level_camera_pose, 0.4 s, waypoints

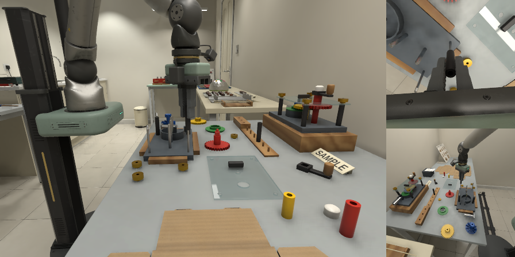R -15 104 507, 0 100 0, 75 0 -67, 13. Base. Camera 1029, 0 28 96, 100 1 0
R496526377500600500575500433013 B500500500

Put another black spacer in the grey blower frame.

R496535377500600500575500433000
